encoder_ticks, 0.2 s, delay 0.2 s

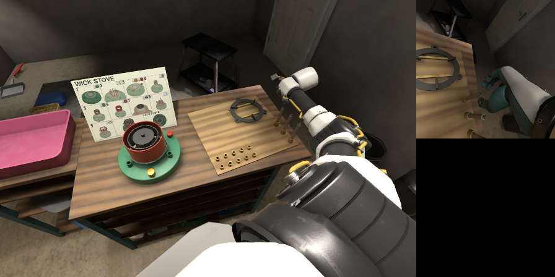R joints 10 59 56 37 -50 37, 364 -767 173, 0 0 -100, 55 -84 0, 27, tips 15 26 124, 24 67 125, 6 67 125, -10 40 66, -21 39 59. Torso joints 459. Base. Head -39 52. Camera 49 -54 775, 49 -38 -79, -62 -78 0
2166,2715,2682,2464,1478,2466,27,15,26,124,24,67,125,6,67,125,-10,40,66,-21,39,59,459,0,0,2048,1609,2635

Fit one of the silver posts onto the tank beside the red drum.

2213,2668,2603,2432,1520,2423,26,15,26,124,24,68,125,6,68,125,-10,40,66,-21,40,59,459,0,0,2048,1610,2635
